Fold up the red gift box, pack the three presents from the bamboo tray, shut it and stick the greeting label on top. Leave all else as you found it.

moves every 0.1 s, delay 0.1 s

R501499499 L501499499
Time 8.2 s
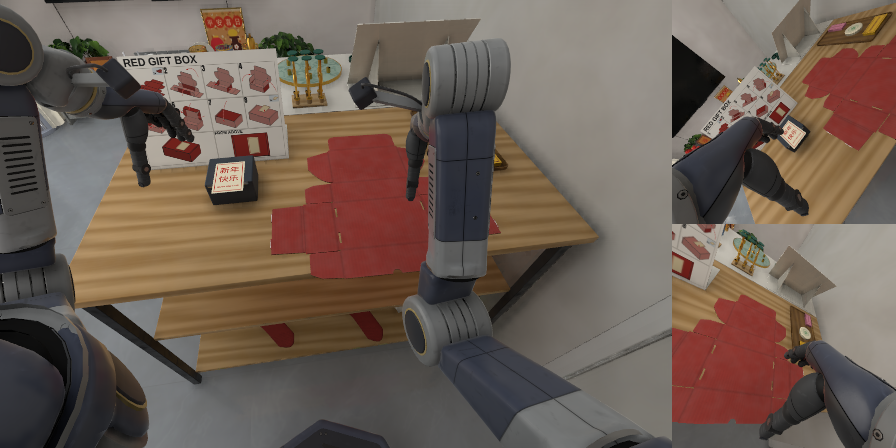C549 R534584354500600500523500597096t515488623i521606624m504606625r487607622l472604602e537599291 L431574352500600500477500403096t515512623i521394624m504394625r487393622l472396602e399589298 E513550

E490501
E469505
E446508
L501499498 E437509
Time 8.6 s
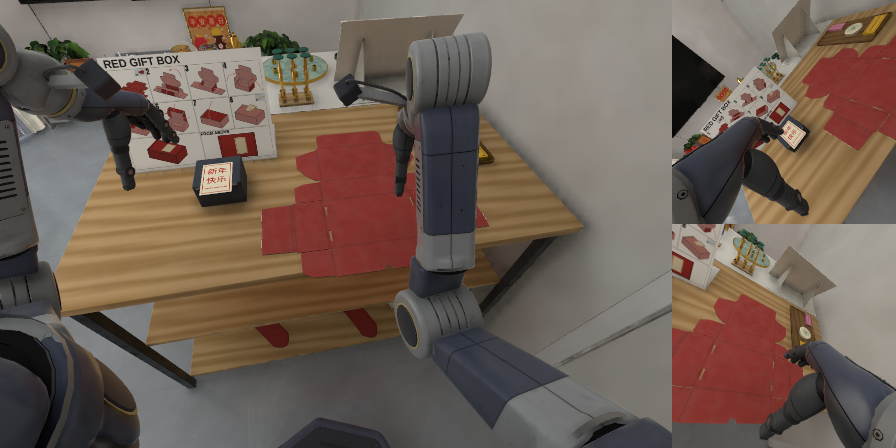C550 R521584357500600500513500599096t515488623i521606624m504606625r487607622l472604602e530599295 L419574344500600500487500401096t515512623i521394624m504394625r487393622l472396602e392589287 E507551

E450507
hold
hold
hold
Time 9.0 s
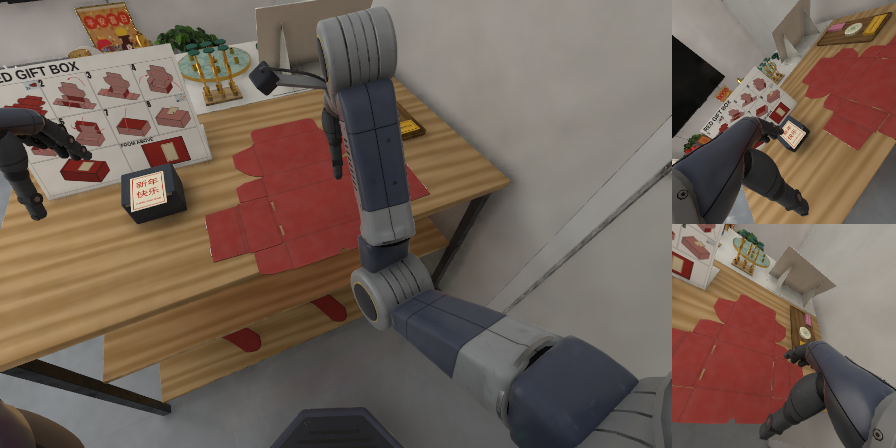C552 R499583359500600500496500600096t515488623i521606624m504606625r487607622l472604602e519598300 L401574329500600500504500400096t515512623i521394624m504394625r487393622l472396602e384588269 E497552

hold
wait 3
B503496505
B511488517
B522479532
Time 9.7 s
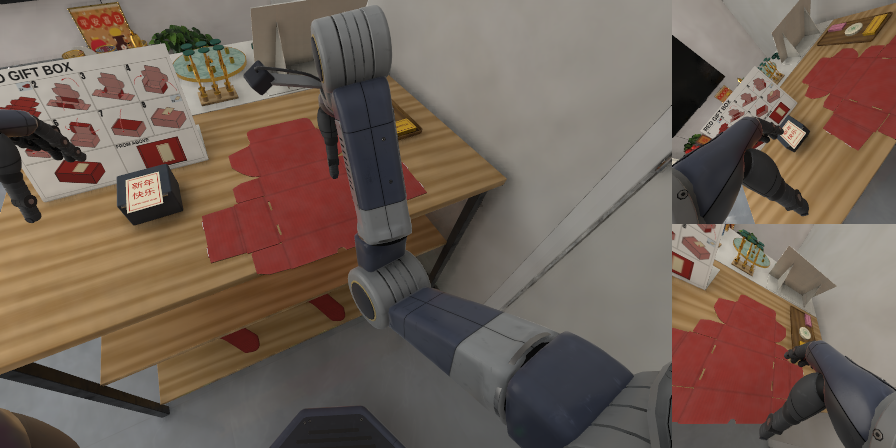C552 R499583359501600500495500600096t515488623i521606624m504606625r487607622l472604602e520598302 L401574329500600500505500400096t515512623i521394624m504394625r487393622l472396602e386588269 E497552

R504502502 B532470545
B538463554
B542460559
B542460560
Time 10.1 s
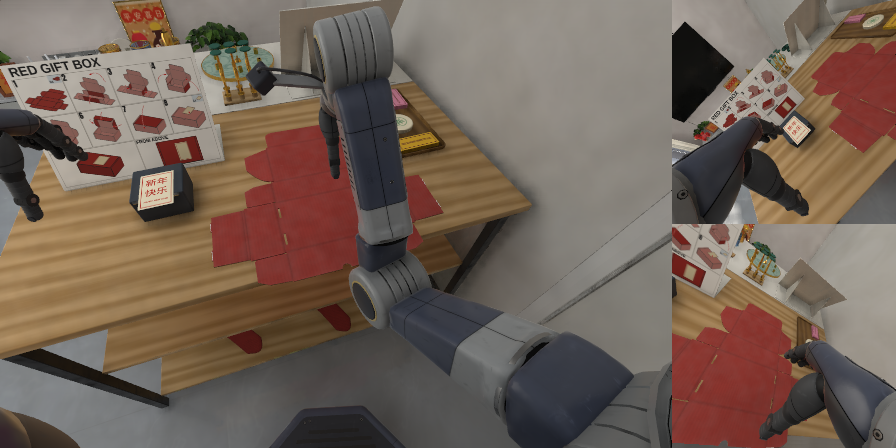C552 R499584360500600500496500600096t515488623i521606624m504606625r487607622l472604602e520598300 L401574330500600500505500400096t515512623i521394624m504394625r487393622l472396602e385588269 E497552

B540462557
B535467550
B527474539
B517483525
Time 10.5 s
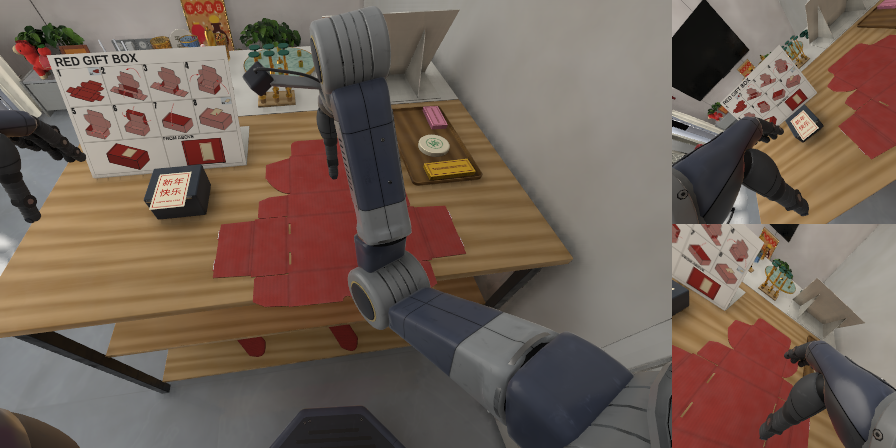C552 R498584359500600500495500600096t515488623i521606624m504606625r487607622l472604602e518598299 L400574329500600500505500400096t515512623i521394624m504394625r487393622l472396602e384588268 E497552

B507493511
hold
hold
hold
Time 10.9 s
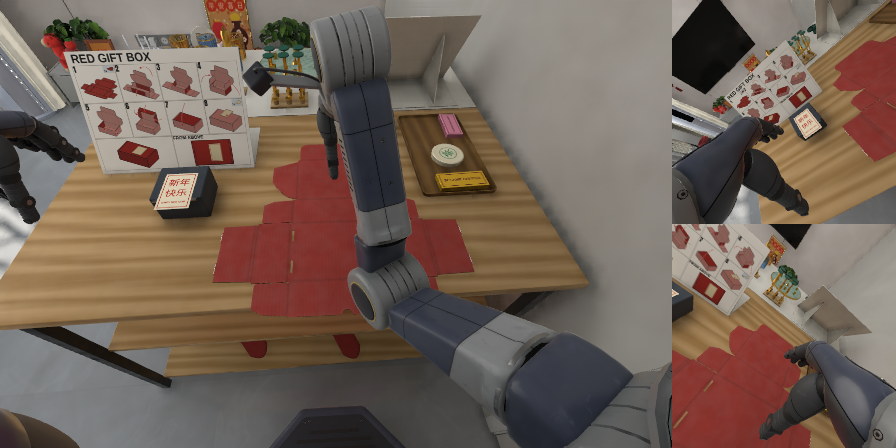C552 R498583359500600500495500600096t515488623i521606624m504606625r487607622l472604602e518598299 L401573328500600500505500400096t515512623i521394624m504394625r487393622l472396602e384588267 E497552

hold
hold
hold
hold
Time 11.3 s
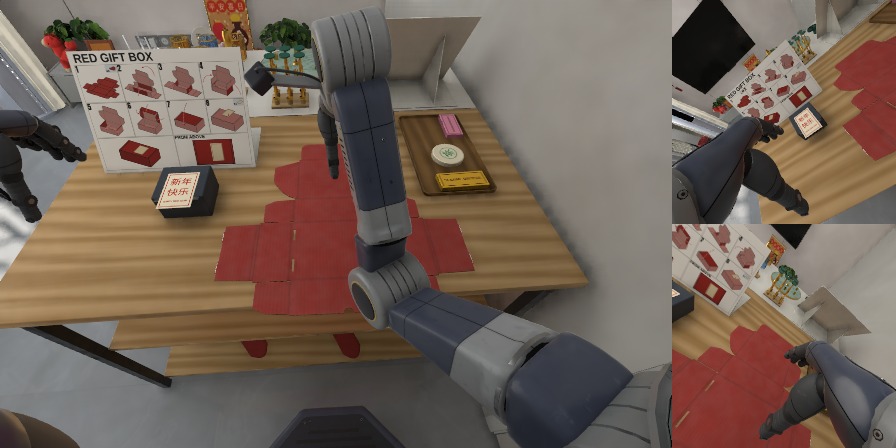C552 R499584359500600500496500600096t515488623i521606624m504606625r487607622l472604602e519598299 L401574329500600500505500400096t515512623i521394624m504394625r487393622l472396602e384588268 E497552

hold
R507503500t500508501i500492501m500492500r500492500l500494503 L506504503t500492501i500508501m500508500r500508500l500506503e499499498
R514508502499500499500t500512501i500488501m500488500r500488500l500491505 L512510509499500501500t500489501i500512501m500512500r500512500l500509505e497497496
R520513503498501499500t500512501i500487501m500488500r500488500 L516515513498501502500t500488501i500513501m500512500r500512500e495495494
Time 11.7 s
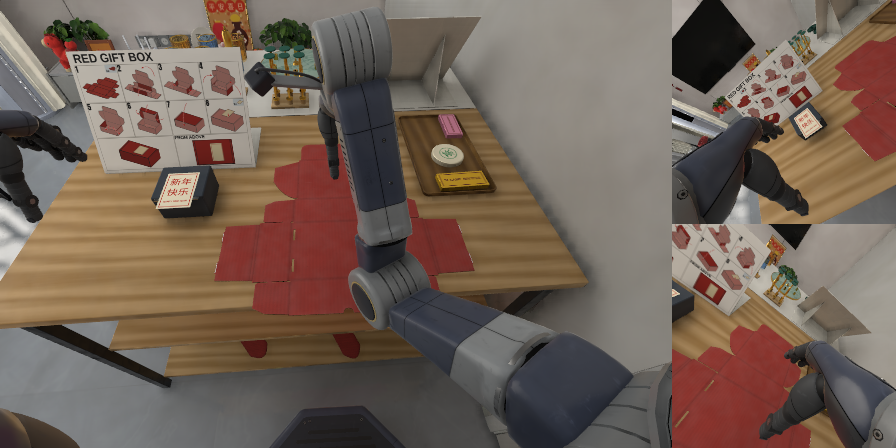C552 R500584359500600500495500600096t515489623i521604625m504605625r487605622l472603603e520599300 L402574330500600500505500400096t515511623i521396625m504395625r488395622l472397603e384588268 E497552

R523515503498501499500t500512500i500489500m500488500r500488500l501494503 L519518516498501501500t500488500i500511500m500512500r500512500l501506503e494492494
R524516503499500498500i500494500m500493500r500494500l501493503 L520519517498501501500t500488500i500512500m500512500r500512500l501508503e494490496
R524516503499500498500t500511500i500495500m500497500r500494500l501494502 L520520516499501501500t500487500i500511500m500512500r500512500l501510502e496490499
R524516503498501498500t500503500i500498500m500497500l500498501 L520520516499501501500t500487500i500511500m500512500r500512500l500511501e501496506
